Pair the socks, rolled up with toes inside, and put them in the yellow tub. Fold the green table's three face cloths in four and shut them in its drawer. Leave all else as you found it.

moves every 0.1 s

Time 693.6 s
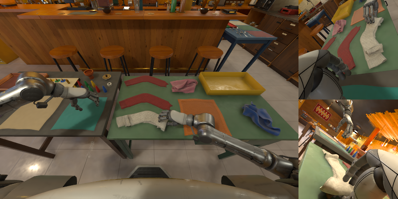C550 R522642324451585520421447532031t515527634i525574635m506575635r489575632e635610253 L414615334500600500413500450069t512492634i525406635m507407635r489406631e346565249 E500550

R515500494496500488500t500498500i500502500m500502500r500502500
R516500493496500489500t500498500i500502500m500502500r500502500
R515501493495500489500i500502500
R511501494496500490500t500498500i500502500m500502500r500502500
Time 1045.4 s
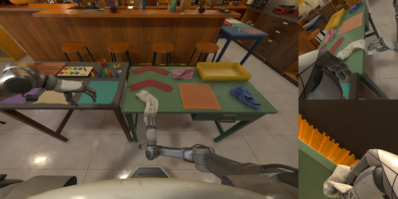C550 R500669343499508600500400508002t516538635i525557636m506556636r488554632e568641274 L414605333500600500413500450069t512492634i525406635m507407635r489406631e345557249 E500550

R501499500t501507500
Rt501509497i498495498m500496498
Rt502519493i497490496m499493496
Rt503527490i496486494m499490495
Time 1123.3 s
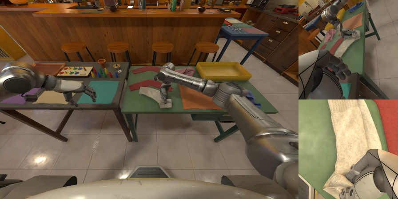C551 R529645366513567427488574566004t517540635i525560636m507560636r489558631e590584324 L414605333500600500413500450069t512492634i525406635m507407635r489406631e345556248 E500550

R501498497510500502500t501504498i500499498m500499498r500501500
R501498497510500502500t500501498i499503498m500503498r500505500
R501498498510500502500t501503498i499500499m500500499r500501500
R501498498509500502500t500499499i499503499m499503500r500504500
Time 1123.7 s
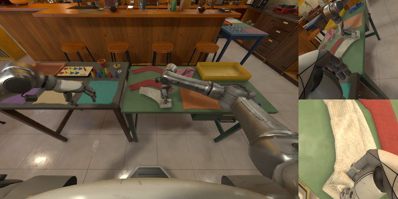C551 R528645366511578438487563577006t517540634i525562635m507562635r489561631e596585321 L414605333500600500413500450069t512492634i525406635m507407635r489406631e345557248 E500550

R501499498509500502500t500498499i500504499m499504500r500503500e511500494
R501499499510500502500t499497500i500505500m499505500r500504500
R501499499510500502500t499496500i500503501m500503500r500503500
R501499500510500502500t499497501i500500501m501500501
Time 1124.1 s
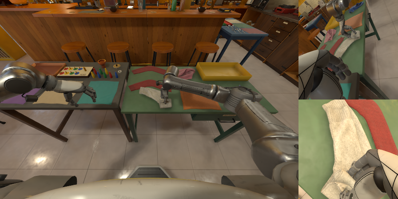C551 R528646367509586449485551584013t516537633i524567635m506566635r489565631e601586318 L414605333500600500413500450069t512492634i525406635m507407635r489406631e345557248 E500550

R500498500510500502500t500497501i500500501m501500501r500502500
R500499500510500502500
R501499500510500502500t500498500i500501500m500502500r500502500
R501499500510500502500t500499500
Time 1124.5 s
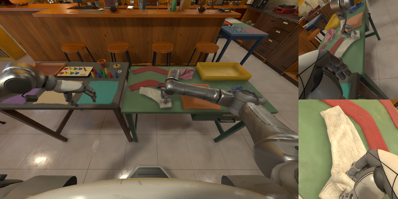C551 R528645368507592462484538591017t516534634i524567636m507567636r489567631e605588315 L414605333500600500413500450069t512492634i525406635m507407635r489406631e345557248 E500550

R500499500510500502500
R500500499510500502500t500499500i500502500m500501500r500501500
R501500500510500502500r500501500
R501500500510500502500t500498500i500502500m500502500r500502500
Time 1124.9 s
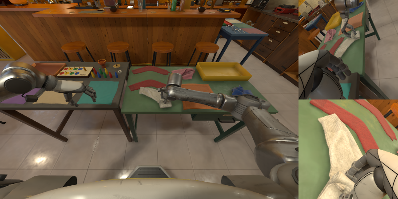C551 R528646369505597476483524596020t516533634i524568635m507568636r489569631e608591312 L414605333500600500413500450069t512492634i525406635m507407635r489406631e345557248 E500550

R500499499510500502500t500499500m500501500
R500500499510500502500t500498500i500502500m500502500r500502500
R501500499510500502500t500499500i500501500
R501501500510500502500t500497500i500503500m500503500r500503500
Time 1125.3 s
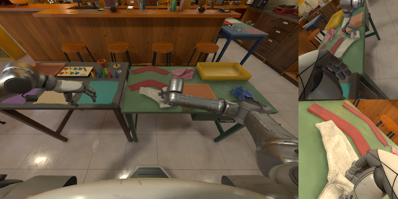C551 R527646369502600490482510598023t515531634i525570635m507570636r489571631e611594308 L414605333500600500413500450069t512492634i525406635m507407635r489406631e345557248 E500550

R501501500510500502500t500499500i500501500m500501500r500501500
R501501499509500502500t500498500i500503500m500502500r500502500
R500500499510500502500i500501500
R501501500509500501500t500498500i500502500m500502500r500502500e503508492
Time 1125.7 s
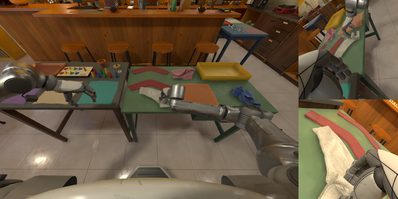C551 R527646370499600504483496598028t515529634i525573635m507573636r489573631e613599303 L414605333500600500413500450069t512492634i525406635m507407635r489406631e345557248 E500550

R500501500508500501500t500499500r500501500
R501500500506500501500t500498500i500502500m500502500r500502500
R500500499504500501500i500501500r500501500
R501499499502500501500
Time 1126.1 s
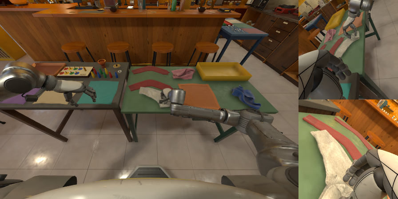C551 R527646371498599513482487598032t515527634i525575635m507575636r489575631e613601301 L414605333500600500413500450069t512492634i525406635m507407635r489406631e345557248 E500550

hold
hold
R501500499
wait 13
R501498500r500501500
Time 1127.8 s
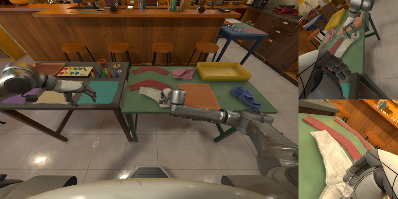C551 R527646371498599513483486598032t515527634i525575635m507575636r489575631e614601300 L414605333500600500413500450069t512492634i525406635m507407635r489406631e345557248 E500550

R501496500501500500500t500499500i500501500m500501500
R500493501t500498500r500501500
R500491501i500501500r500501500
R500490501501500501500t500498500i500502500m500502500r500502500
